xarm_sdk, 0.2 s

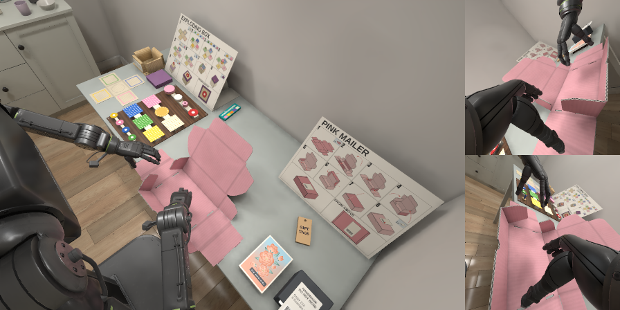R 321 -61 86, 3 4 -100, 61 79 5, 81, tips 12 -10 103, 18 89 104, 3 90 105, -11 90 102, -24 88 86. L 326 157 97, 27 -25 -93, -69 62 -36, 81, tips 13 11 103, 18 -89 104, 3 -90 105, -11 -90 102, -24 -88 86. Base. Camera 218 -381 858, 41 39 -82, 74 -67 5
right.set_servo_cartesian([321.2, -60.9, 86.5, 177.1, 0.0, 142.0])
right.set_gripper_position(850)
right.move_thumb(12.4, -10.1, 103.3)
right.move_index(17.7, 89.3, 104.2)
right.move_middle(3.2, 89.9, 105.2)
right.move_ring(-10.5, 90.0, 102.1)
right.move_little(-23.7, 88.0, 85.7)
left.set_servo_cartesian([326.3, 156.6, 97.4, -158.7, -0.3, -132.0])
left.set_gripper_position(850)
left.move_thumb(13.0, 10.8, 103.1)
left.move_index(17.5, -88.8, 104.3)
left.move_middle(3.4, -89.5, 105.0)
left.move_ring(-10.5, -90.2, 102.1)
left.move_little(-23.7, -87.7, 85.9)
base.move(0.0, 0.0, 0.0)

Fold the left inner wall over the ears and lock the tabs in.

right.set_servo_cartesian([309.1, -53.3, 87.4, 175.7, 0.1, 130.0])
right.set_gripper_position(848)
right.move_thumb(12.7, -9.6, 103.6)
right.move_index(17.8, 89.0, 104.3)
right.move_middle(3.5, 89.2, 105.4)
right.move_ring(-10.6, 89.9, 102.2)
right.move_little(-23.7, 87.8, 85.8)
left.set_servo_cartesian([308.6, 181.2, 82.5, -146.7, -0.5, -132.0])
left.move_thumb(13.0, 10.9, 103.4)
left.move_index(17.5, -88.8, 104.5)
left.move_middle(3.1, -89.7, 104.8)
left.move_ring(-10.4, -90.5, 101.7)
left.move_little(-23.4, -87.5, 86.2)
base.move(-0.1, 0.0, 0.0)
